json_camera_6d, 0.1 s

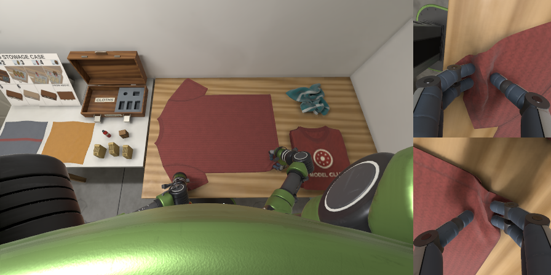R 362 131 1003, 0 37 93, 50 80 -33, 23, tips 0 -21 145, 12 20 146, -12 20 147. L -119 246 956, 0 38 93, -17 -91 37, 22, tips 0 20 145, 12 -18 147, -12 -19 146. Base. Head 0 68. Camera 997, 0 -38 -93
{"right": {"position": [0.362, 0.131, 1.003], "rotation": [0.867, -0.463, 0.184, 0.499, 0.803, -0.325], "gripper": 0.023, "thumb": [0.000, -0.021, 0.145], "index": [0.012, 0.020, 0.146], "middle": [-0.012, 0.020, 0.147]}, "left": {"position": [-0.119, 0.246, 0.956], "rotation": [-0.985, 0.157, -0.067, -0.170, -0.913, 0.371], "gripper": 0.022, "thumb": [0.000, 0.020, 0.145], "index": [0.012, -0.018, 0.147], "middle": [-0.012, -0.019, 0.146]}, "base": [0.000, 0.000, 0.000], "head": [-0.002, 1.185]}

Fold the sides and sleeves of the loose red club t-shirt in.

{"right": {"position": [0.360, 0.129, 1.006], "rotation": [0.867, -0.462, 0.187, 0.499, 0.803, -0.326], "gripper": 0.015, "thumb": [0.000, -0.017, 0.145], "index": [0.012, 0.015, 0.146], "middle": [-0.012, 0.015, 0.147]}, "left": {"position": [-0.120, 0.243, 0.959], "rotation": [-0.986, 0.156, -0.067, -0.169, -0.913, 0.370], "gripper": 0.013, "thumb": [0.000, 0.015, 0.145], "index": [0.012, -0.013, 0.147], "middle": [-0.012, -0.014, 0.146]}, "base": [0.000, 0.000, 0.000], "head": [-0.002, 1.184]}
